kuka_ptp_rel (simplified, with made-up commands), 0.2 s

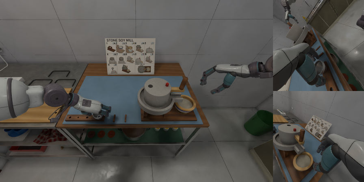R joints 104 85 -87 112 107 -40 -9, 633 -382 224, -1 29 -96, 87 48 14, 44, tips 21 26 153, 29 91 155, 6 90 154. L joints 120 69 -124 122 94 -27 -51, 565 225 66, 29 1 -96, -3 100 0, 80, tips 21 -7 153, 30 -108 155, 6 -108 154. Torso joints 472. Base. Head 0 46. Camera 201 0 634, 70 0 -72, 0 -100 0

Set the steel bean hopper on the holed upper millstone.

R: PTP_REL {A1 -0.02, A2 -0.04, A3 -0.01, A4 -0.05, A5 0.01, A6 0.01, A7 -0.02}
L: PTP_REL {A1 -0.16, A2 -0.09, A3 0.01, A4 -0.11, A5 -0.02, A6 0.10, A7 -0.04}
L: GRIP(79.5)
L: SET_thumb({thumb_x 0.0, thumb_y -0.9, thumb_z 0.0})
L: SET_middle({middle_x 0.0, middle_y 1.1, middle_z 0.0})
